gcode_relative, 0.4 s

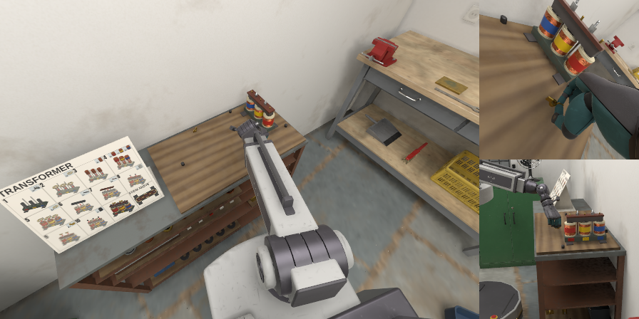R 616 -134 41, 0 1 -100, 63 -78 0, 0, tips 17 40 103, 20 52 102, 7 31 74, -8 28 68, -16 30 59. Base. Camera 22 148 837, 54 -18 -82, -32 -95 0

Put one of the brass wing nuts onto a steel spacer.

G91 G1 X42.5 Y-33.8 Z83.5 A1.2 B0.5 C-15.2 S0.0
M100 (middle) 0.1 0.7 -2.7
M100 (ring) 0.2 0.3 -2.3
M100 (little) -0.5 0.5 -1.0
